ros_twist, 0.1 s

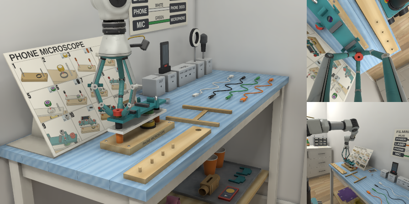R 549 68 107, -2 3 -100, -39 92 3, 22, tips 0 -14 198, 16 10 199, -16 10 199. Base. Camera -41 847 412, 50 -82 -28, -85 -52 -3

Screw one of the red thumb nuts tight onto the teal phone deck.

twist: {linear: {x: -0.003, y: 0.002, z: 0.005}, angular: {x: 0.00, y: 0.00, z: -1.20}}
gripper: {position: 0.023}
thumb: {thumb_x: 0.000, thumb_y: 0.000, thumb_z: 0.000}
index: {index_x: 0.000, index_y: 0.000, index_z: 0.000}
middle: {middle_x: 0.000, middle_y: 0.000, middle_z: 0.000}
cmd_vel: {linear: {x: 0.000, y: 0.000}, angular: {z: 0.00}}
